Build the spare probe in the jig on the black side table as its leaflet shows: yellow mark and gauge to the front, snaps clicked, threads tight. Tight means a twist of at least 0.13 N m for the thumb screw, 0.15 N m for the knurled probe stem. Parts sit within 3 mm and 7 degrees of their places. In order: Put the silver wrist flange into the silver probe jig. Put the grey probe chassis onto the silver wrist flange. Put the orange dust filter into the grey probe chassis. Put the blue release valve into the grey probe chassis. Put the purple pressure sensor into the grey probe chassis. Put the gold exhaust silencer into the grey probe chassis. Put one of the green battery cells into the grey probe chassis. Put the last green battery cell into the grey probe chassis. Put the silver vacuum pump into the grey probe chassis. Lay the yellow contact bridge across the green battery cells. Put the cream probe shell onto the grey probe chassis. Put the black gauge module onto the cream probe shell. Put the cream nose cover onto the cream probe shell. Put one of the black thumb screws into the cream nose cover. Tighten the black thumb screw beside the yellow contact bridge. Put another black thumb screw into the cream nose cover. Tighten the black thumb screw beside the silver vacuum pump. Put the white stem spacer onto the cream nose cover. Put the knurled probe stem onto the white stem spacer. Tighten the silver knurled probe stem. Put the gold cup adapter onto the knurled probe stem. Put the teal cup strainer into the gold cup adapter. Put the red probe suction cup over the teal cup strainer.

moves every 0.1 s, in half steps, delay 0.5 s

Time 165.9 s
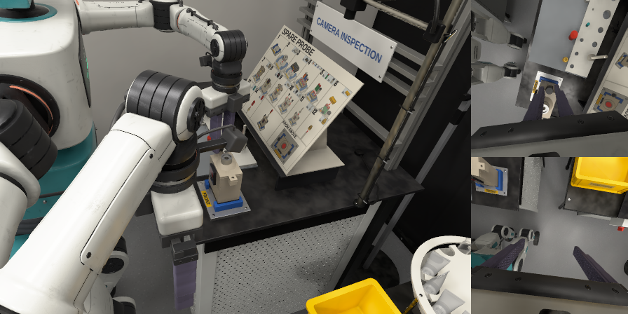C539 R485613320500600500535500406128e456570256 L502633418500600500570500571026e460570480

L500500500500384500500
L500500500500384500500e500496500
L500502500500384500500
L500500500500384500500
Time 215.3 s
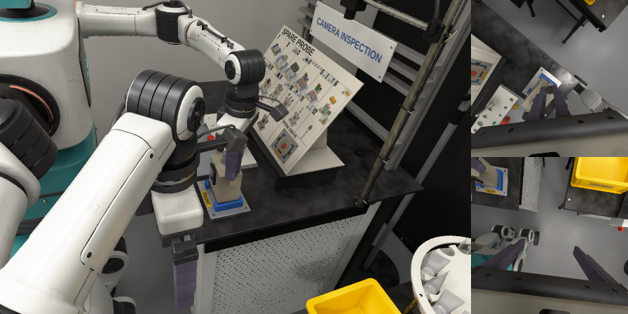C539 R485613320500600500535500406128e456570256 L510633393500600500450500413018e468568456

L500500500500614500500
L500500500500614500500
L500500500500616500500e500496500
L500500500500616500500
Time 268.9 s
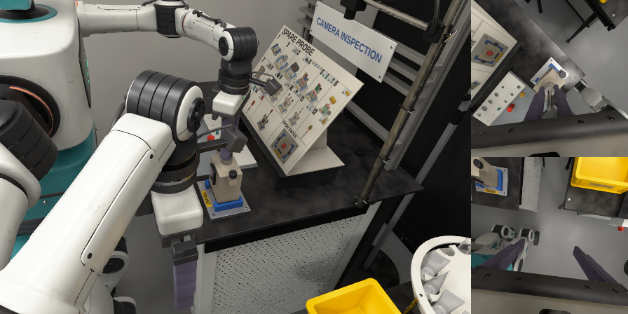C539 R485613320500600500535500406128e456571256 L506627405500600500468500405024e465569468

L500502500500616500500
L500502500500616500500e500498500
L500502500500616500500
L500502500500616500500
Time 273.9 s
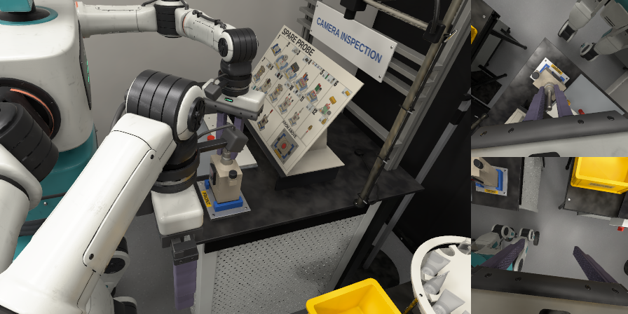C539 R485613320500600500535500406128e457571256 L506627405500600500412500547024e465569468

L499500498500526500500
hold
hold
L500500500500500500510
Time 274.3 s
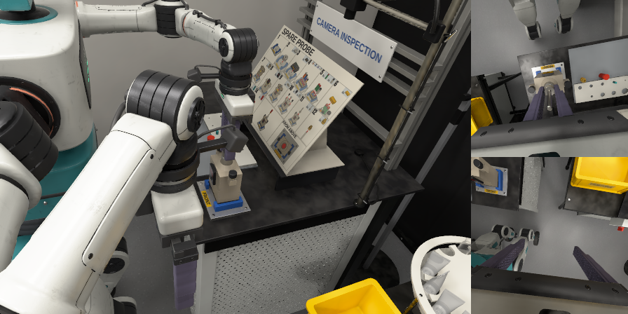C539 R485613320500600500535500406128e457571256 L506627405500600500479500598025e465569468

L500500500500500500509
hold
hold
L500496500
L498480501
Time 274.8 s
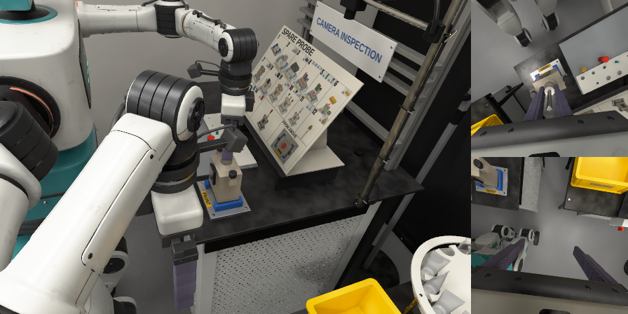C539 R485613320500600500535500406128e456571256 L506627405500600500500500600024e465569468

L500458500
L500430500
L499408503e496442493
L498404515500496500500e488424503
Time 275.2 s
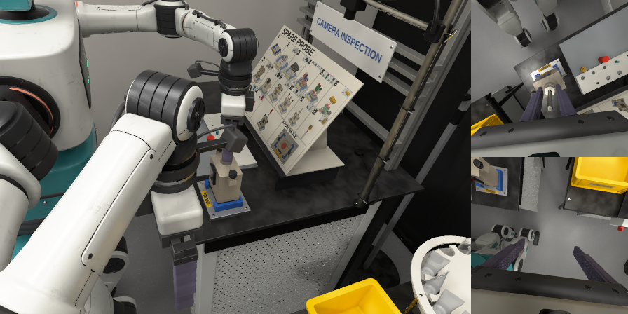C539 R485613320500600500535500406128e456571256 L506627405500600500500500600033e465569468

L497418530500490500500e479424515
L494472555500480500500e474456542
L492528575500470500492e473500563
L492560575498464501500e475528567
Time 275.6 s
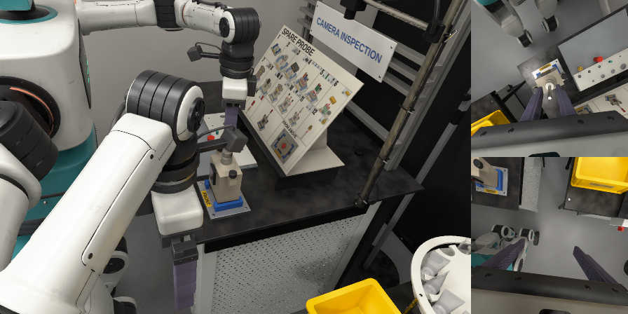C539 R485613320500600500535500406128e456571256 L506615405500600500500500600033e465564467

L493570565498462501500e477538558
L494576555501460502500e478536548
L493580551501458502500
L496582547500458500500
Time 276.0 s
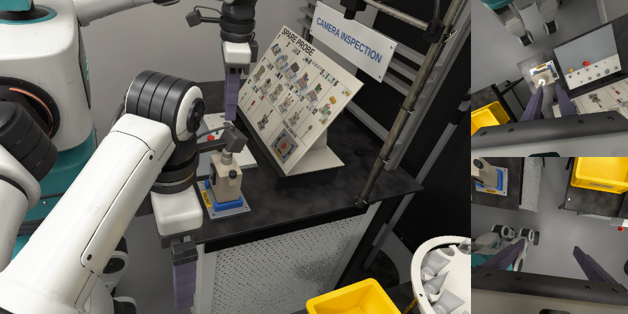C539 R485613320500600500535500406128e457571256 L505604414501600500488500599033e461550471

L496584544500458500500
L494586541502460499500
L497588537502464499500e485536521
L497588530500472500500
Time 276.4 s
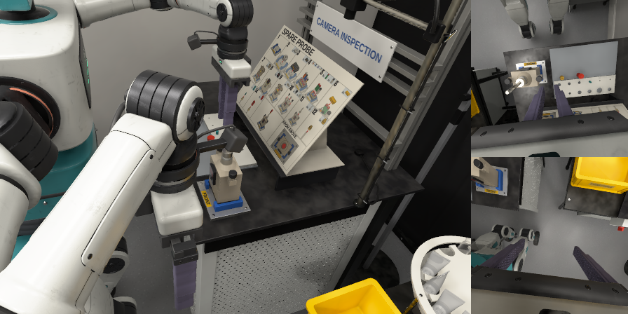C539 R485613320500600500535500406128e456571256 L504620428500600500459500591025e456557485

L498580524500478500500
L498558513500488500500
L499534503
L500516500
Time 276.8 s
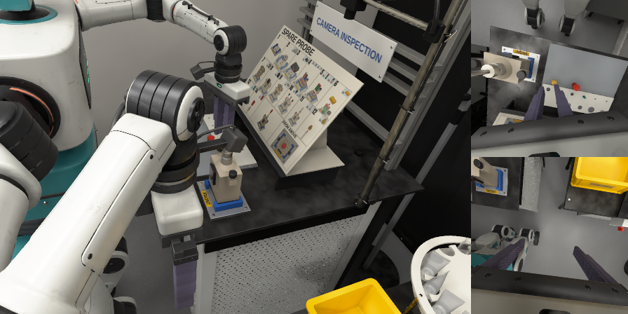C539 R485613320500600500535500406128e456571256 L502639438500600500433500574025e452567492

hold
hold
hold
hold
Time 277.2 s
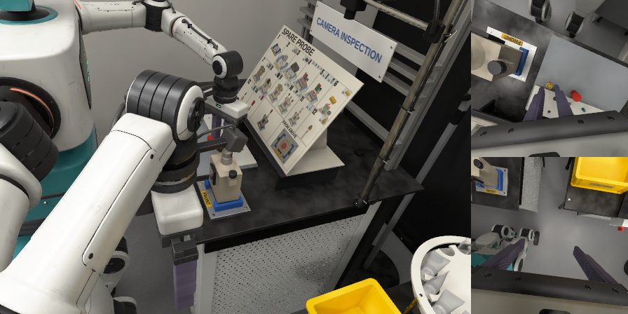C539 R485613320500600500535500406128e457571256 L502654442500600500423500564025e450575494

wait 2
L500512500
L500524500
L500526500
L501520502
L500512500
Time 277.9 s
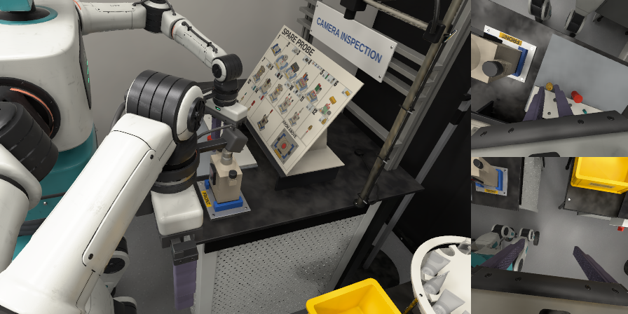C539 R485613320500600500535500406128e457571256 L502656442500600500424500564025e450576494

hold
hold
L500498500500498500481
hold
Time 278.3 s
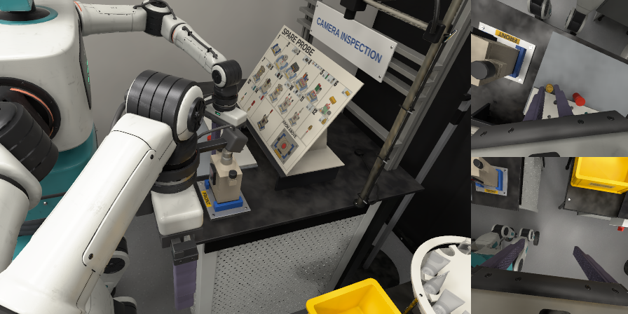C539 R485613320500600500535500406128e457571256 L502660442500600500424500564025e450578494

hold
hold
hold
hold
hold
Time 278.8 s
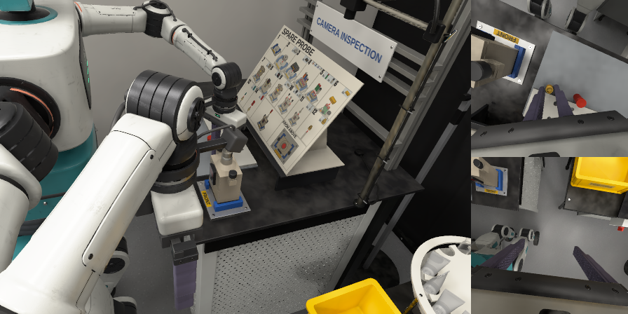C539 R485613320500600500535500406128e457571256 L502661442500600500423500564025e450579494

hold
L500480500
L501456497500498500500
L501432490500488500500e503460501
L501416483500476500500
L503410470500468500500
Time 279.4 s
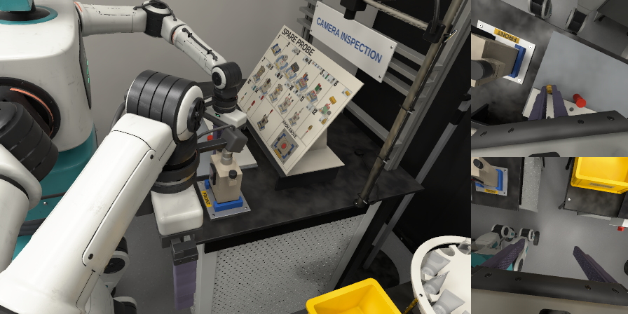C539 R485613320500600500535500406128e457571256 L502661442500600500423500564013e450579494

L502414461500462500500
L505418457501458502500
L506422456501456502500e522454466
L505424455500454500500
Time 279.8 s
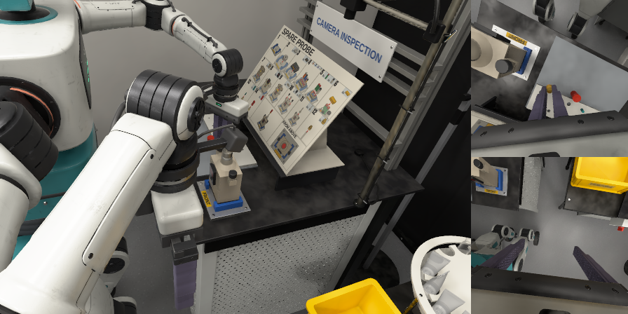C539 R485613320500600500535500406128e457571256 L502649441500600500419500558013e450574494

L504424453500454500500
L504426449498456501500
L506428448498456501500
L506428445500458500500
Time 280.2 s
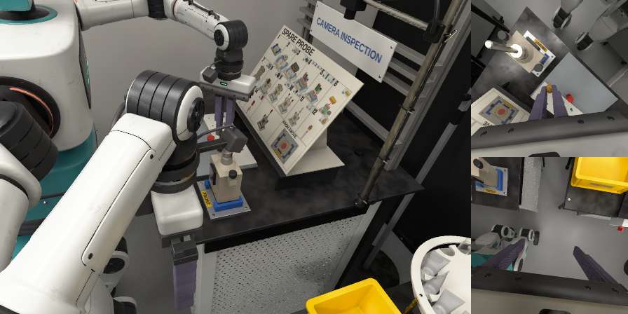C539 R485613320500600500535500406128e457571256 L503630432500600500405500532013e453565490

L508428439500460500500e513448441
L507438438500466500500e512456439
L505454443500474500500e511472444
L505488466499486498500
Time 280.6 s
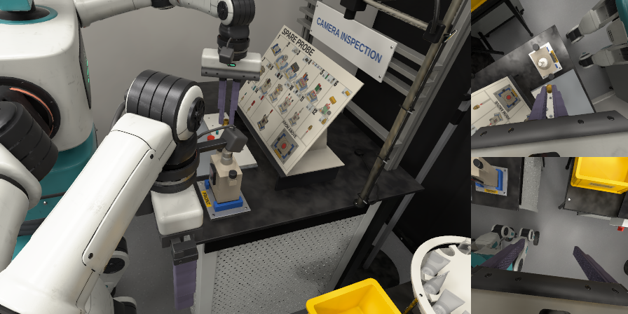C539 R485613320500600500535500406128e457571256 L504614421500600500400500497013e457555481

L503514489
L500516500
hold
hold
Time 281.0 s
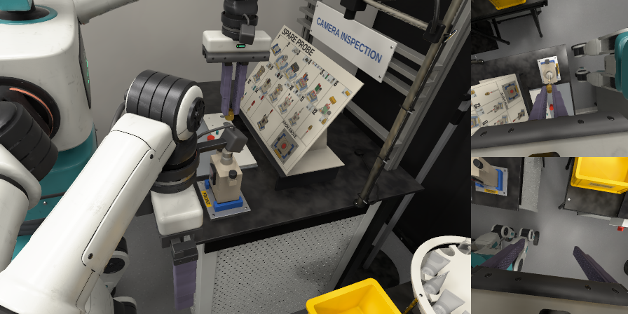C539 R485613320500600500535500406128e457571256 L505599408499600500405500469013e461545468

hold
hold
hold
hold
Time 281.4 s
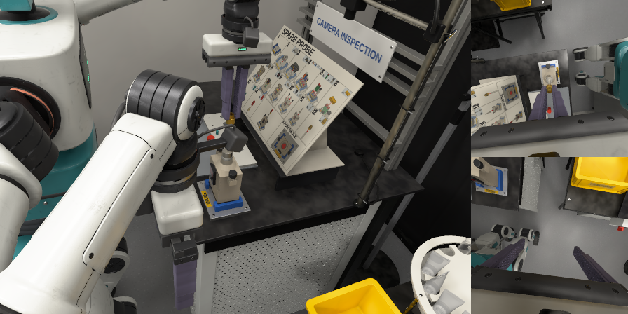C539 R485613320500600500535500406128e457571256 L506600405500600500406500466013e462545465

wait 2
L500502500
L500506500
L500508500
L500508500
L500510500
L500510500
L500510500
L500510500
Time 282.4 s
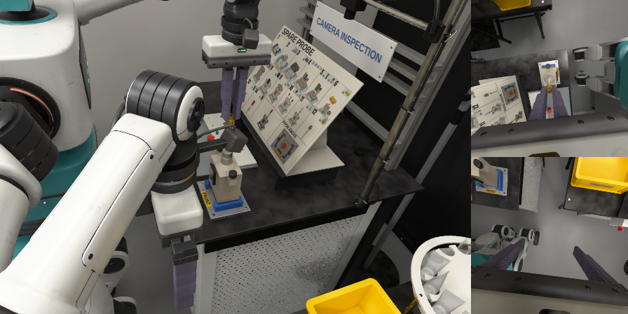C539 R485613320500600500535500406128e457571256 L506601405500600500406500466013e462545465

L500510500
L500510500
L500508500
hold
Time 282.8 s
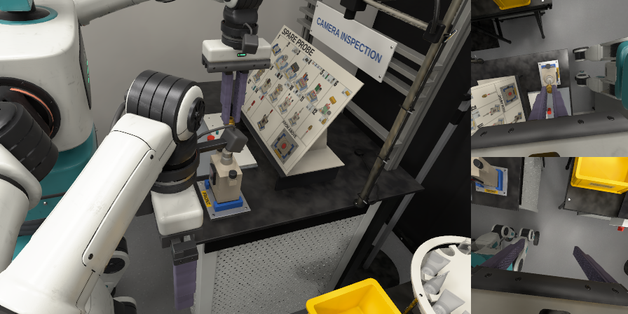C539 R485613320500600500535500406128e457571256 L506603405500600500406500466013e462547465

hold
L500512500
L500520500
L501526502501500502500
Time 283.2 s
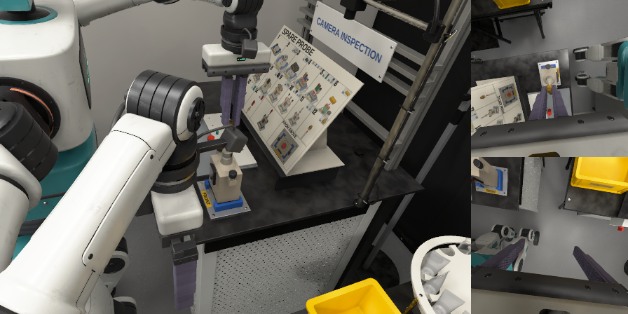C539 R485613320500600500535500406128e457571256 L506605405500600500406500466013e462548466

L501532502
L501532502
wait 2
L499528503
L499516503
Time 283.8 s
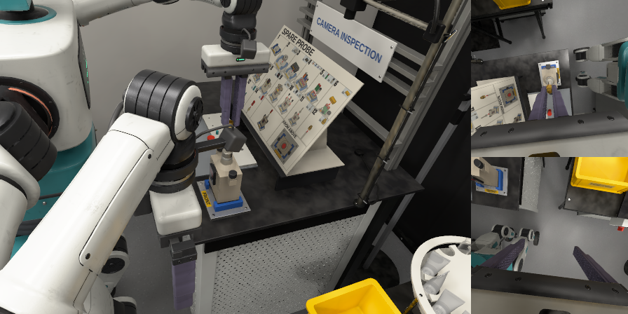C539 R485613320500600500535500406128e457571256 L506605405501600500406501466014e462548466

L498502501
L498500501
hold
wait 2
L500500500501500502510
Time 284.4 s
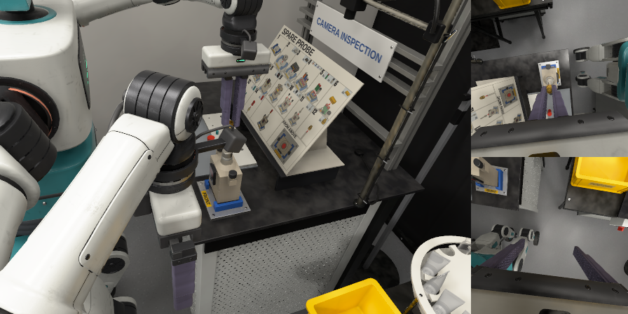C539 R485613320500600500535500406128e456571256 L506606405501600500406501466014e462548466

hold
hold
L498500501500500500500
L500496500
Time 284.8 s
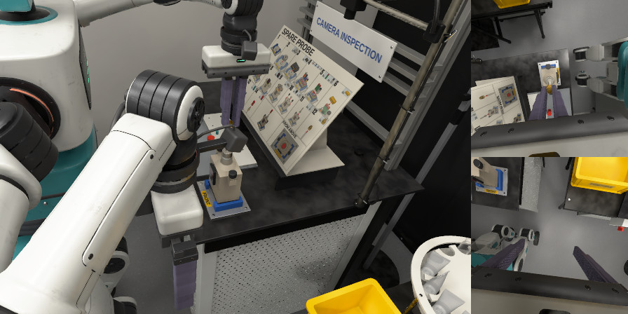C539 R485613320500600500535500406128e457571256 L506606405500600500406500466013e462548466

L501478502
L499464510e493476500
L495484545
L491518585500500500495
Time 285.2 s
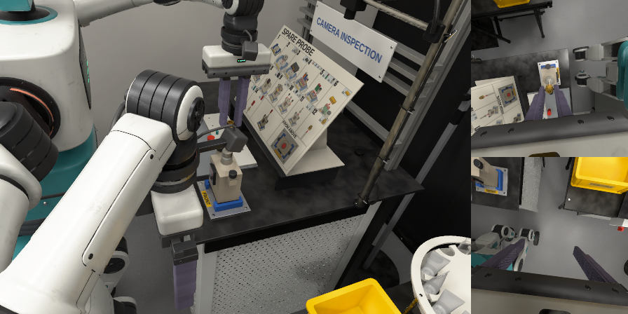C539 R485613320500600500535500406128e457571256 L506606405500600500406500466023e462548466

L489546602
L489560602e463532583
L489566598
L489566598
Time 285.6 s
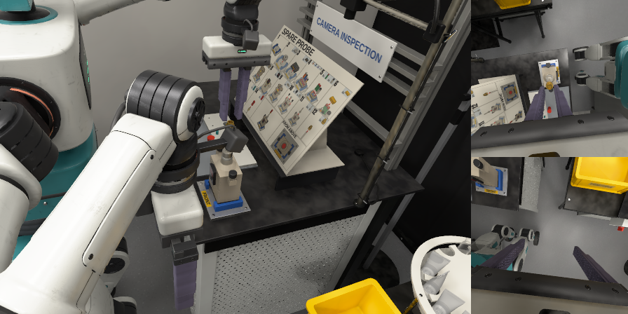C539 R485613320500600500535500406128e457571256 L506601407500600500406500466023e462546466

L491568597
L490570595
L488572593e452536552
L489574591e454532544
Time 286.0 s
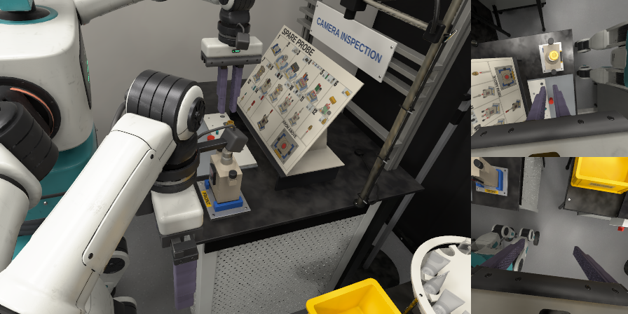C539 R485613320500600500535500406128e457571256 L504611429500600500406500465018e455551483

L491578590e455536538
Re503502501 L492580587e460536531
L493580577e468532524
L492578561
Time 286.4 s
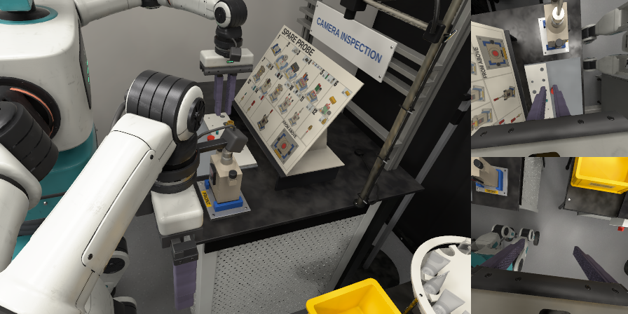C539 R485613320500600500535500406128e456571256 L502627451500600500406500466018e445560498

L496558535
L498538513
L500518500
L501506497
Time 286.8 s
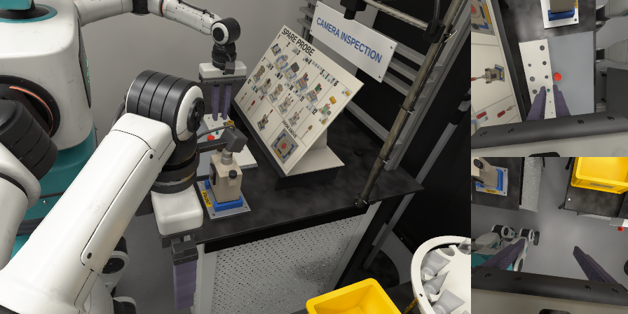C539 R485613320500600500535500406128e456571256 L500644470500600500406500466018e436568507

hold
hold
hold
hold
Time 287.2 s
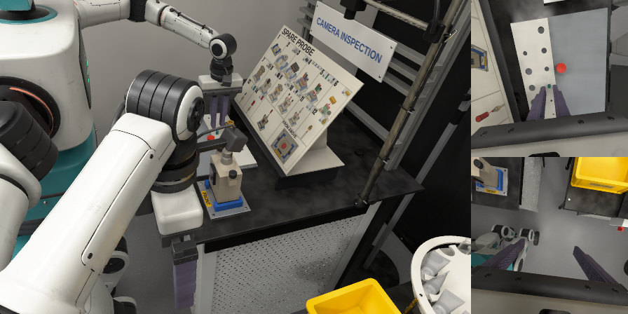C539 R485613320500600500535500406128e456571256 L499655477500600500406500466018e432574509

hold
L501512502
L501524502
L500528500
L500522500
L500514500
hold
